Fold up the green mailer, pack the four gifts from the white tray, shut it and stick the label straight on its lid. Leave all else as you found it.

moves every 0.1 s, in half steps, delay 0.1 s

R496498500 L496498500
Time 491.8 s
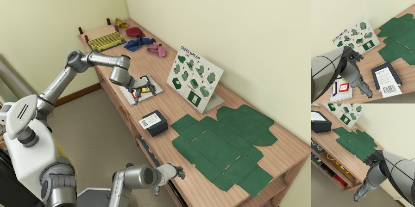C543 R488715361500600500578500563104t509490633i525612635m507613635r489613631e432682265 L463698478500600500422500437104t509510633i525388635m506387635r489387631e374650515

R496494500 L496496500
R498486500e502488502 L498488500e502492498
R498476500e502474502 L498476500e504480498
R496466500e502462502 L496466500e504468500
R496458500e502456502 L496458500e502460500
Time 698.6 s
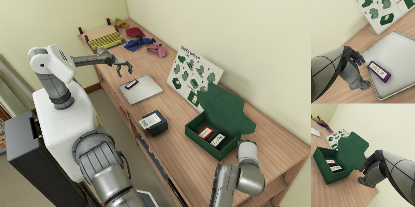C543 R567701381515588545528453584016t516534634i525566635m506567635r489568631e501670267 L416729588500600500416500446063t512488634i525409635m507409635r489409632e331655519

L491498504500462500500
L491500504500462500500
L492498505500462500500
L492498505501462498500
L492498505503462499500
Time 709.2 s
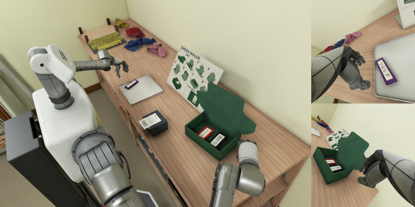C543 R567701381515588545528453584016t516534634i525566635m506567635r489568631e501670267 L411729590500600500449500414062t512488634i525410635m507409635r489409632e329662516

L492498505500462500500
L492498505500462500500
L492498505502462501500
L492498505502462501500
L493498503500462500500
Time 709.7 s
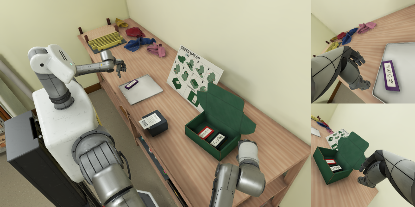C543 R567701381515588545528453584016t516534634i525566635m506567635r489568631e501670267 L410729592500600500482500402062t512488634i525410635m507409635r489409632e333670515

L493498503500462500500
L492498505499462502500
L492498505499462502500e531516511
L492500505500462500500
L492498505502462501500
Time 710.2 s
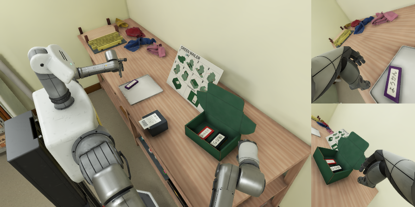C543 R567701381515588545528453584016t516534634i525566635m506567635r489568631e501670267 L408729594500600499517499401062t512488634i525410635m507409635r489409632e339676517

L492498505501462503500
L493498503499464502500
L493498503500468500500
L495498501500478500500
L496498500500490500500
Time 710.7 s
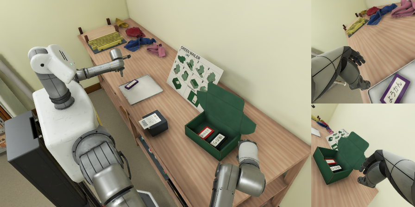C543 R567701381515588545528453584016t516534634i525566635m506567635r489568631e501670267 L406729595500600500547500412062t512488634i525410635m507409635r489409632e347680518

hold
L498498499
hold
hold
L502498497500514500500
L504498493500530500500
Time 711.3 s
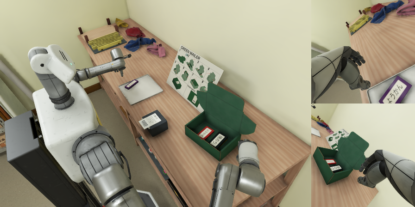C543 R567701381515588545528453584016t516534634i525566635m506567635r489568631e501670267 L406729595500600500548500412062t512488634i525410635m507409635r489409632e346680518

L503498490502538501500e465476495
L503498490500540500500
L505498491500540500500
L507498492501538498500
L505498491501538498500
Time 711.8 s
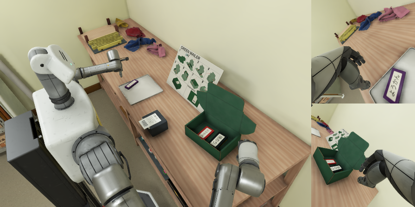C543 R567701381515588545528453584016t516534634i525566635m506567635r489568631e501670267 L408729594499600500516500401062t512488634i525410635m507409635r489409632e338675517

L504498493498538499500
L504496493498538499500
L505496491501538498500
L505498491501538498500
L505498491500538500500
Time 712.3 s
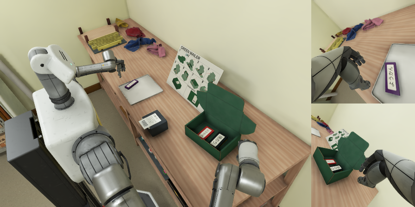C543 R567701381515588545528453584016t516534634i525566635m506567635r489568631e501670267 L410729592500600500481500402062t512488634i525410635m507409635r489409632e332669515

L504498493500538500500
L505498491501538498500e488464504
L504498493499538497500e491462507
L505496491498538499500e497462510
L505498491500538500500e500460512
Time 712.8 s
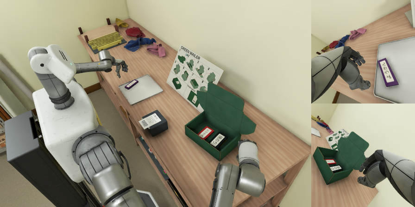C543 R567701381515588545528453584016t516534634i525566635m506567635r489568631e501670267 L411729590500600500448500415062t512488634i525410635m507409635r489409632e329660516

L505498491500538500500e503456514
L504498493500538500500
L504496493501538498500
L505496491499538497500
L505496491498538499500
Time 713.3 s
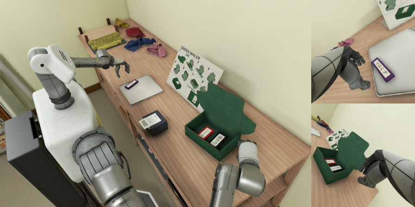C543 R567701381515588545528453584016t516534634i525566635m506567635r489568631e501670267 L413729589500600501422500438062t512488634i525410635m507409635r489409632e330648520

L505496491500538500500
L505498491499538502500
L504498493499538502500
L507496492500538500500
L506498490500538500500
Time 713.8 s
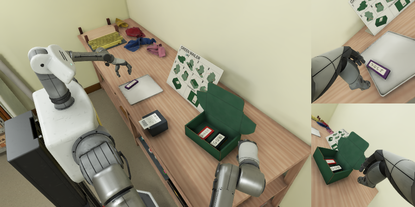C543 R567701381515588545528453584016t516534634i525566635m506567635r489568631e501670267 L415729587500600500405500468062t512488634i525410635m507409635r489409632e334648522

L506498490500540500500
L505498491500540500500
L505498491500538500500
L505498491500538500500
L505498491500538500500
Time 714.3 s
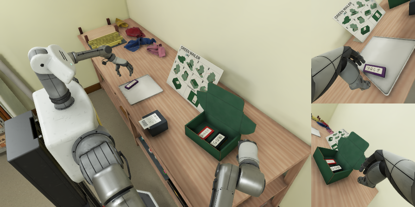C543 R567701381515588545528453584016t516534634i525566635m506567635r489568631e501670267 L416729585500600501400500502062t512488634i525410635m507409635r489409632e339656524

L506496494500538500500
L505498491499538502500
L505498491499538502500
L505498491500538500500
L506496494500538500500
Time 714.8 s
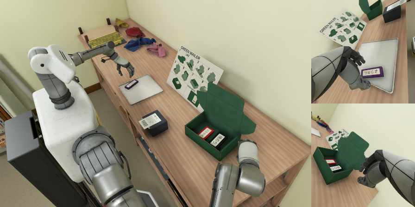C543 R567701381515588545528453584016t516534634i525566635m506567635r489568631e501670267 L418729584500600500407500537062t512488634i525410635m507409635r489409632e348661527

L505498491500538500500
L505498491499536502500
L505498491499532502500
L503496495500520500500
L499496497502510501500
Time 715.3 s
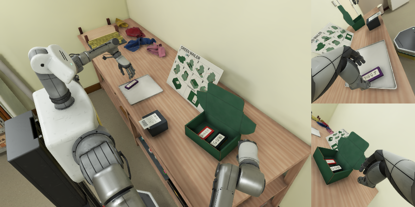C543 R567701381515588545528453584016t516534634i525566635m506567635r489568631e501670267 L420729582500600500423500564062t512488634i525410635m507409635r489409632e358664530

hold
L499498497
hold
hold
hold
L496498500500484500500
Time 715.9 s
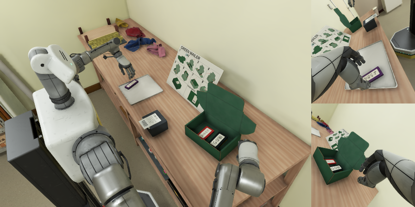C543 R567701381515588545528453584016t516534634i525566635m506567635r489568631e501670267 L420729582500600500425500566062t512488634i525410635m507409635r489409632e358664530

L493498503500470500500
L491496504500462500500e465488493
L491496504501460498500e462484493
L491498504501460498500
L492498505501462498500
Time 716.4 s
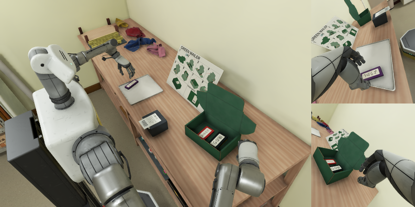C543 R567701381515588545528453584016t516534634i525566635m506567635r489568631e501670267 L418729584499600500409499542062t512488634i525410635m507409635r489409632e348660527

L493498503500462500500
L493498503500462500500
L491498504501462498500
L491498504501462498500
L491496504501462498500
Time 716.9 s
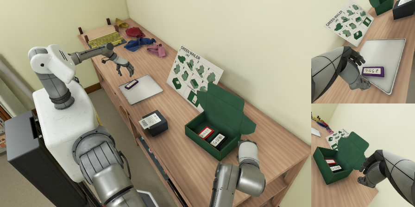C543 R567701381515588545528453584016t516534634i525566635m506567635r489568631e501670267 L417729585500600500400500508062t512488634i525410635m507409635r489409632e339656524

L493498503501462498500
L492498505500462500500
L492498505500462500500e487460499
L492498505502460501500e488454500
L491498504502460501500e489462498
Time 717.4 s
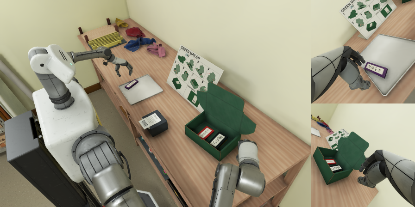C543 R567701381515588545528453584016t516534634i525566635m506567635r489568631e501670267 L415729587500600500404500473062t512488634i525410635m507409635r489409632e334647522

L492498502501462498500
L493496503501462498500
L492498505501462498500
L492498505500460500500
L491500504500460500500
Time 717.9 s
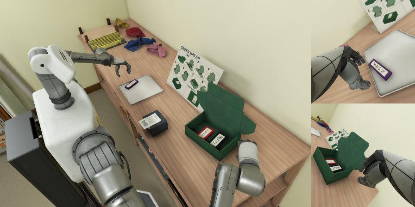C543 R567701381515588545528453584016t516534634i525566635m506567635r489568631e501670267 L413729589500600500419500442062t512488634i525410635m507409635r489409632e331644521

L492498505501460498500
L492498505501462498500
L492498505500462500500
L492498505502462501500
L493498503502460501500
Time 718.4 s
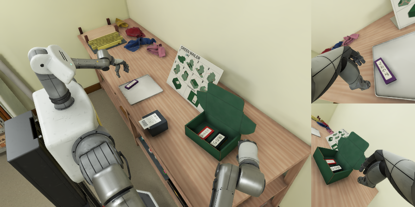C543 R567701381515588545528453584016t516534634i525566635m506567635r489568631e501670267 L411729590500600499444500417062t512488634i525410635m507409635r489409632e329655517

L493498503500462500500
L493498503500462500500
L492498505500462500500
L492498505500462500500
L492500505502462501500
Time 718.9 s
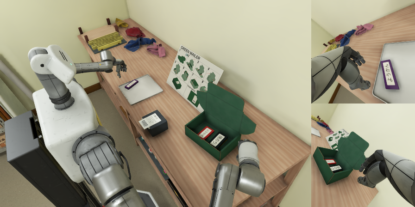C543 R567701381515588545528453584016t516534634i525566635m506567635r489568631e501670267 L410729592500600500476500403062t512488634i525410635m507409635r489409632e331664517

L492498505502462501500
L492498505499462502500
L492498505499462502500
L493498503500462500500
L493498503500462500500
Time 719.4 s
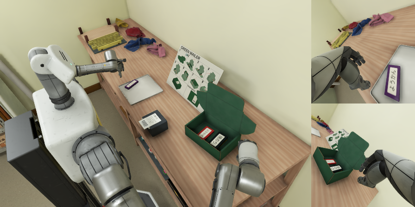C543 R567701381515588545528453584016t516534634i525566635m506567635r489568631e501670267 L408729593500600500511500401062t512488634i525410635m507409635r489409632e337671518

L491498504500462500500
L492498505502462501500
L493498503501464503500
L493498503499468502500
L496498502500478500500
